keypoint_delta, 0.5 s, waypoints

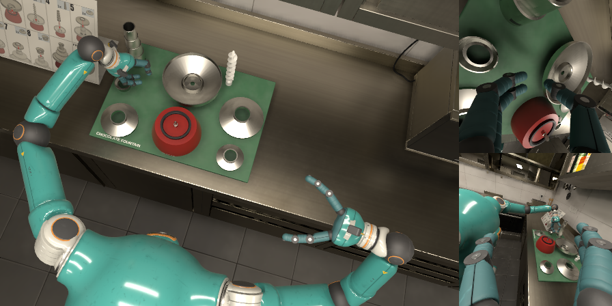R 237 881 170, -92 7 39, 35 -31 88, 126, tips 0 -75 146, 12 74 147, -12 74 147. L -202 1134 656, 47 87 17, 81 -50 30, 26, tips 0 22 145, 12 -21 147, -12 -21 147. Base. Camera 2090, 7 94 33, 100 -8 0

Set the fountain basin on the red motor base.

R500500500 L520494490505496504498502502t500501501i500499500m500499500
